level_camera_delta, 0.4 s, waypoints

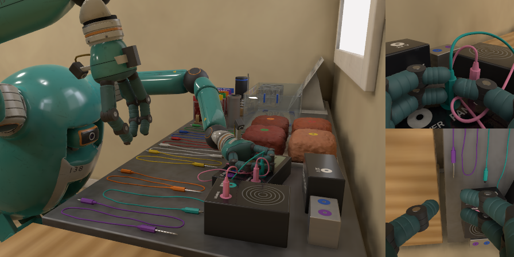R -103 140 518, 22 98 -1, 31 -6 95, 22, tips 0 -20 146, 12 19 147, -12 19 147. L 158 273 678, 38 4 -92, -93 4 -38, 3, tips 0 11 129, 12 -8 130, -12 -9 131. Base. Camera 346, 0 26 97, 100 1 0

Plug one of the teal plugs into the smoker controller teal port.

R503501499500500500499t500500500i500500500m500500500 L499511501501500502497t500480485i500516489m500518489 B500500500
